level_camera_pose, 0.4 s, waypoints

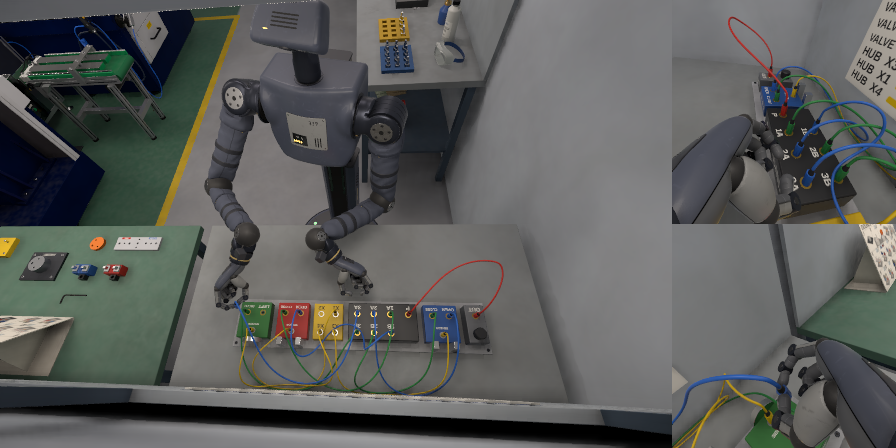R -366 881 224, 25 67 -69, -94 -1 -35, 0, tips 16 35 106, 24 56 108, 6 45 63, -10 43 56, -22 42 51. L -8 944 266, 6 67 -74, -100 3 -5, 10, tips 18 -29 106, 17 -65 108, 6 -44 73, -10 -40 63, -21 -39 57. Base. Camera 1053, -7 87 49, 100 8 0
R408720306525567431406499465000t500500500i500500500m500500500r500500500l500500500 L498736316506567426400503495010t500500500i500500500m500500500r500500500l500500500 B500500500

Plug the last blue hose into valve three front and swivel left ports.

R411729308504567426400498493000t502511495i496490493r500501499 L507732333502562422400502499010i500501500m501500501r500500502l500500502
